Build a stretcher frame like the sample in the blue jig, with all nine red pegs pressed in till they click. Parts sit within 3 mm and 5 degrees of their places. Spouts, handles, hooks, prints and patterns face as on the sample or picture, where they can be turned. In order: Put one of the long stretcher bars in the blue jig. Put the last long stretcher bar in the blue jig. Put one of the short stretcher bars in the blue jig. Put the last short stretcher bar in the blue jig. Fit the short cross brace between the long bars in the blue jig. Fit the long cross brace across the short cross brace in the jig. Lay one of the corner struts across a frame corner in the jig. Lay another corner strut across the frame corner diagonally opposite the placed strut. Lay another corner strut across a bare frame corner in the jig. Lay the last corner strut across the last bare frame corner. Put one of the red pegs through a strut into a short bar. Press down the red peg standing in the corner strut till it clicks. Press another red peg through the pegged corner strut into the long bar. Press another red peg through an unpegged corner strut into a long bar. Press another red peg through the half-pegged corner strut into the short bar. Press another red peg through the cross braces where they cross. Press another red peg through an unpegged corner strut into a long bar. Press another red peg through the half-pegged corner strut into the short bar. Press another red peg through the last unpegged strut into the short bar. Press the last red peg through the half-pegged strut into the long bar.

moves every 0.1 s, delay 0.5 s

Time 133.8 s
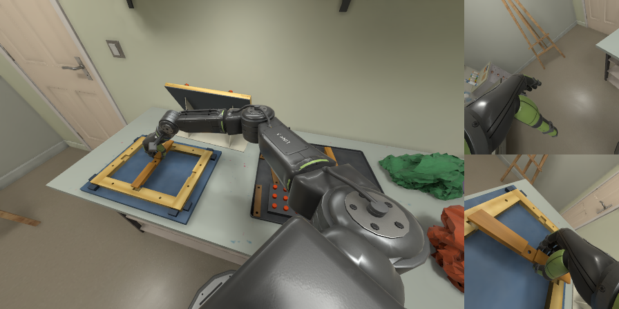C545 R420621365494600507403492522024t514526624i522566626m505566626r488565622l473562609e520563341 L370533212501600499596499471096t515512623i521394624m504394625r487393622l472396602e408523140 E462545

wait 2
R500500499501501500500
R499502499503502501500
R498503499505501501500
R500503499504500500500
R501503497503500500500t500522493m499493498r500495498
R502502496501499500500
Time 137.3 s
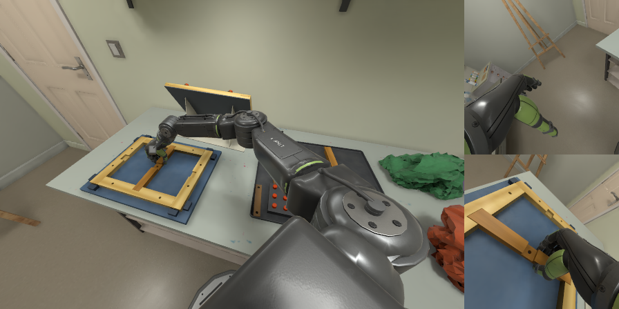C545 R419628365499600501403499524025t514525624i522566626m504565626r487565621l473562609e515566339 L370533212501600499596499471096t515512623i521394624m504394625r487393622l472396602e408523141 E462545

R502486500t501501500i499501500
R512480500i500499500m501499500
R525478499
R541483498
R552489497499499500500
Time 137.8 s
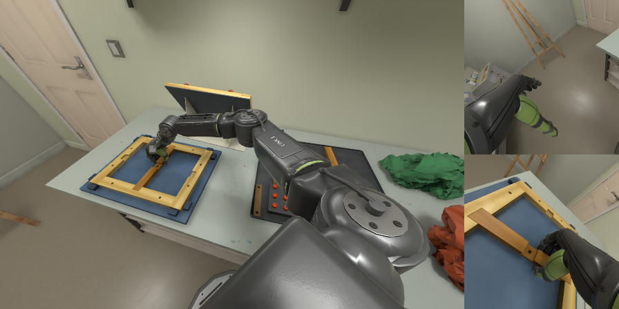C545 R420628365499600501403499524039t515519624i521573626m503574626r487573621l473574609e515565339 L370533212501600499596499471096t515512623i521394624m504394625r487393622l472396602e408523141 E462545

R558493497
R558494497
R558496497500499500500e555493497
R557498497
R558499497499499499500
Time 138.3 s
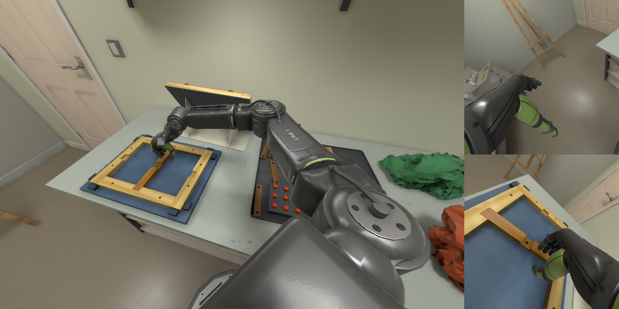C545 R432619364499600501403499524037t515521624i521573626m504573626r487573621l473575609e527560343 L370533212501600499596499471096t515512623i521394624m504394625r487393622l472396602e408523141 E462545

R558500496499499499500
R558499497
R557499497500499500500
R557499497
R557499497499499499500
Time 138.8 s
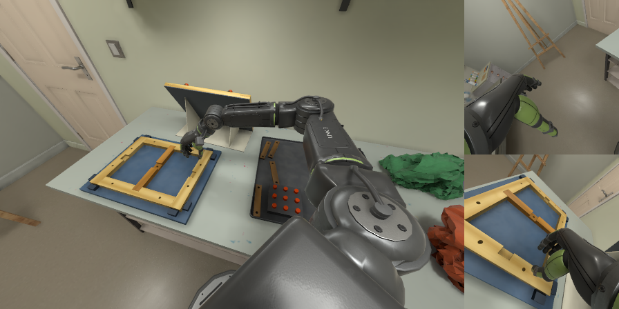C545 R462618363499600501403498523037t515521624i521573626m504573626r487573621l473575609e557558343 L370533212501600499596499471096t515512623i521394624m504394625r487393622l472396602e408523141 E462545

R557500497499499499500
R557500497
R557499497500499499500
R557499497
R557500497499499500500
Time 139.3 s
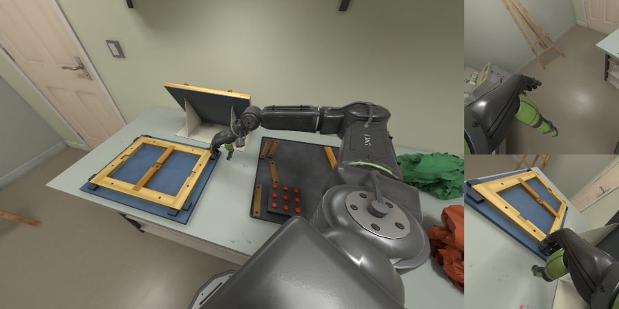C545 R493618361499600501402498521037t515521624i521573626m504573626r487573621l473575609e584557331 L370533212501600499596499471096t515512623i521394624m504394625r487393622l472396602e408523141 E462545

R557500498499499500500e524498466
R556500498e521501467
R556500497500499499500
R556499497
R556500497499499499500
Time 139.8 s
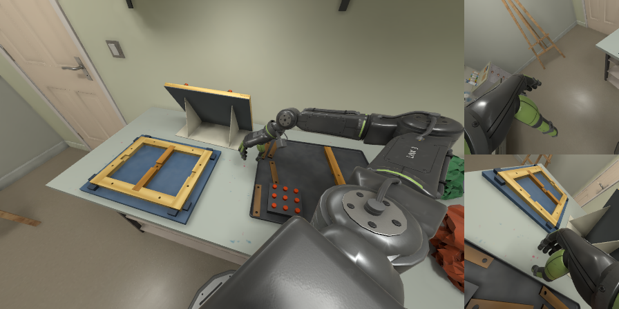C545 R523618360499600501402499520037t515521624i521573626m504573626r487573621l473575609e603554314 L370533212501600499596499471096t515512623i521394624m504394625r487393622l472396602e407523141 E462545

R556499498
R556500498
R556500498500499499500
R556501497
R556502497499499499500
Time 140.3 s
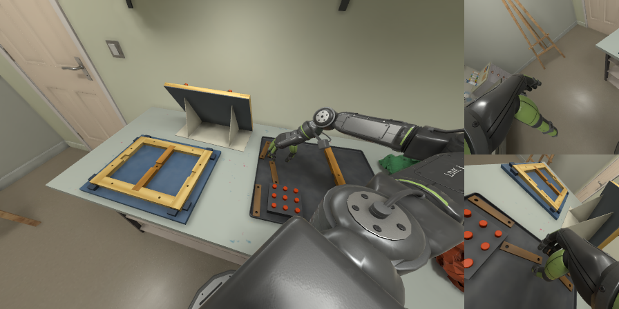C545 R553618358499600501402499518037t515521624i521573626m504573626r487573621l473575609e614553295 L370532212500600500596499471096t515512623i521394624m504394625r487393622l472396602e407523141 E462545

R554504498
R550507498
R545509498500499499500
R537508498
R528506499
